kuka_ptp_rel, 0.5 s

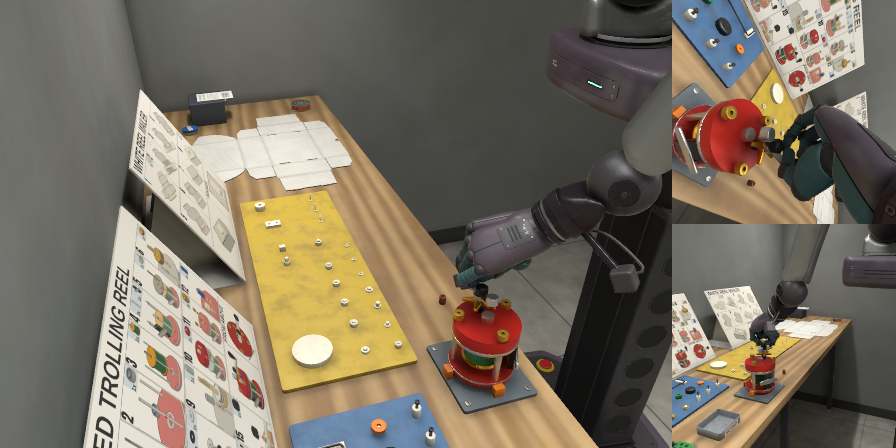R joints -83 69 -24 114 107 -25 -52, 352 207 139, 6 -50 -87, 99 11 1, 0, tips 15 46 103, 19 57 111, 7 44 65, -10 42 58, -21 41 52. Torso joints 886. Base. Camera 628 774 614, -11 -84 -53, -99 15 -3

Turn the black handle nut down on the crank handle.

PTP_REL {A1 -2.89, A2 1.72, A3 -3.27, A4 3.18, A5 -4.06, A6 4.32, A7 6.45}
SET_middle({middle_x 0.0, middle_y 0.8, middle_z -1.0})
SET_ring({ring_x 0.3, ring_y 0.6, ring_z -1.0})
SET_little({little_x -0.2, little_y -0.2, little_z -1.0})
SET_base({forward -0.3, left 0.2, turn_left 0.09})
